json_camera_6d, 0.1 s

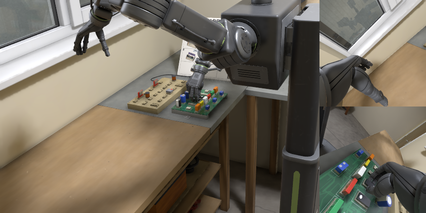R 163 -35 1746, -1 88 48, -52 41 -75, 10, tips 12 28 104, 20 50 105, 5 51 105, -8 35 49, -18 34 44. L -206 -173 1244, 9 89 44, 86 16 -49, 81, tips 13 10 103, 18 -89 104, 3 -90 105, -11 -90 102, -24 -88 86. Base. Camera 796, -9 -89 -44
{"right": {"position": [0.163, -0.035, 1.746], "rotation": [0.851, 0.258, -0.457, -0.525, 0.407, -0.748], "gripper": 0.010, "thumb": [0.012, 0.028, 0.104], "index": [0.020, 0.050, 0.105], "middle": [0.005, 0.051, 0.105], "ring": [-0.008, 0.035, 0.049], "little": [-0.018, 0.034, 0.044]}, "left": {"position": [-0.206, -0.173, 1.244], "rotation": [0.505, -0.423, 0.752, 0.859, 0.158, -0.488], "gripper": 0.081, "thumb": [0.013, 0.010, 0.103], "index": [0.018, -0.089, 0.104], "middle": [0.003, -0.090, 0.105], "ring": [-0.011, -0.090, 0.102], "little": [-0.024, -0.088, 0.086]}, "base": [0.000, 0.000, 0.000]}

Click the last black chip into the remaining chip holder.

{"right": {"position": [0.164, -0.033, 1.747], "rotation": [0.851, 0.257, -0.457, -0.525, 0.408, -0.747], "gripper": 0.000, "thumb": [0.013, 0.034, 0.102], "index": [0.020, 0.046, 0.104], "middle": [0.005, 0.048, 0.104], "ring": [-0.008, 0.035, 0.049], "little": [-0.018, 0.034, 0.045]}, "left": {"position": [-0.206, -0.173, 1.244], "rotation": [0.505, -0.424, 0.752, 0.859, 0.157, -0.488], "gripper": 0.081, "thumb": [0.013, 0.010, 0.103], "index": [0.018, -0.089, 0.104], "middle": [0.003, -0.090, 0.105], "ring": [-0.011, -0.090, 0.102], "little": [-0.024, -0.088, 0.086]}, "base": [0.000, 0.000, 0.000]}
